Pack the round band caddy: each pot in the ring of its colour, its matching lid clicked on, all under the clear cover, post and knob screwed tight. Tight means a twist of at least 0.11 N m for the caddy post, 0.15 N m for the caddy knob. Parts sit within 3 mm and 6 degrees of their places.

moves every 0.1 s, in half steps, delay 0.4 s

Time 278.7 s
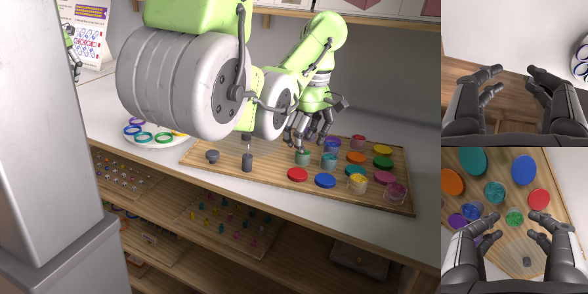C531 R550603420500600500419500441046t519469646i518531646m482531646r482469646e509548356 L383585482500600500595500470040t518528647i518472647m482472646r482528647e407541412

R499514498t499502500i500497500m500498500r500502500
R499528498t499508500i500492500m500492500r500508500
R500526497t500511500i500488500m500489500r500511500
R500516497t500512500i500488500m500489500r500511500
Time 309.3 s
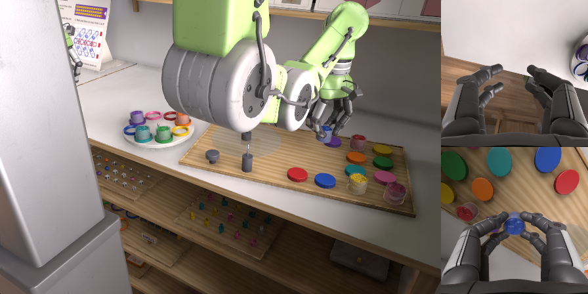C531 R560596432501600501407501464018t519483645i518517645m482517645r482483645e517550368 L383585482500600500595500470040t518528647i518472647m482472646r482528647e407541412

R399500519
R399500519
R399500519
R399500519
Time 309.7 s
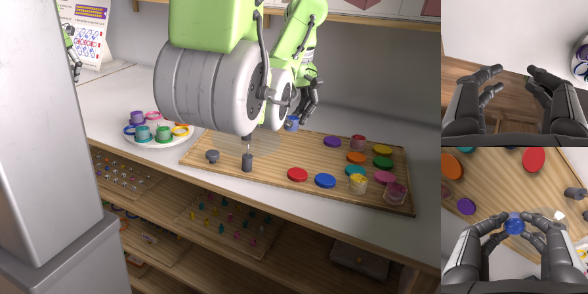C531 R538593436501600500407501464018t519483645i518517645m482517645r482483645e509551367 L382585482500600500595500470040t518528647i518472647m482472646r482528647e407541412

R400498520
R402498519
R400500518
R400498518
